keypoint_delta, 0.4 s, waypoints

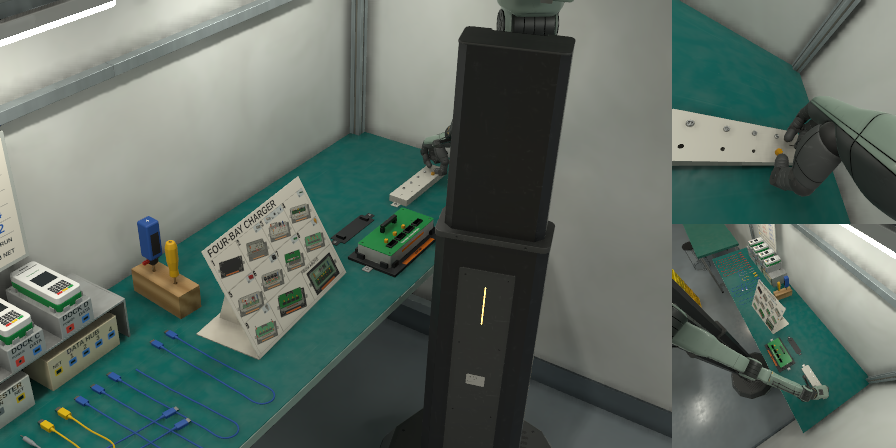R 322 1394 2556, -1 100 2, -46 -2 89, 13, tips 22 34 129, 23 79 131, 8 52 89, -14 49 80. Base. Camera 1428, 0 53 85, 100 0 0

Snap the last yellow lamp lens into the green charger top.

R500510500498500504502500496t500504500i500496500m500500500r500500499 B500500500
